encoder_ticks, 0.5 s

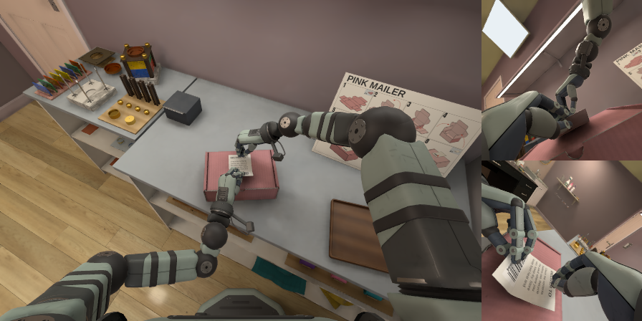R joints 100 3 12 60 -39 -24 -52, 582 -6 108, -3 23 -97, 30 93 21, 0, tips 13 38 104, 18 47 106, 3 42 105, -11 43 102. L joints 29 22 88 94 -71 16 -134, 501 0 105, 78 -41 -47, -57 -14 -81, 0, tips 12 -35 104, 20 -42 105, 4 -44 105, -8 -37 47. Torso joints 766. Base. Head 0 54. Camera 128 0 709, 58 0 -81, 0 -100 0
3181,2085,2189,2731,1599,1777,1461,0,13,38,104,18,47,106,3,42,105,-11,43,102,2380,2296,3045,3113,1235,2228,521,0,12,-35,104,20,-42,105,4,-44,105,-8,-37,47,766,0,0,2048,2048,2667

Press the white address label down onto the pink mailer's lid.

3153,2075,2194,2706,1605,1782,1459,1,13,41,103,17,43,105,4,41,104,-11,42,102,2380,2297,3045,3114,1235,2228,521,1,14,-52,96,17,-34,102,4,-36,101,-8,-37,46,766,0,0,2048,2048,2667
